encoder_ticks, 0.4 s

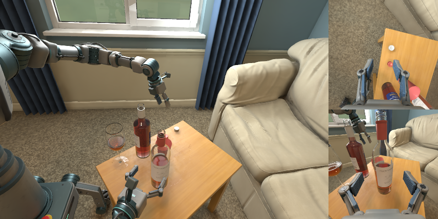R joints 42 45 -61 105 -35 7 -100, 525 -39 658, 50 85 -14, 86 -50 0, 96. L joints 70 58 -61 94 60 -74 75, 610 378 663, 33 3 -94, 64 -75 20, 52. Torso joints 162. Camera 517 -371 1174, 10 80 -59, 99 -10 4
2530,2564,1350,3244,1648,2132,906,96,2845,2711,1354,3119,2735,1202,2903,52,162

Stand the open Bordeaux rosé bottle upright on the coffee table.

2521,2639,1368,3318,1660,2133,927,96,2846,2711,1354,3118,2735,1202,2902,52,162
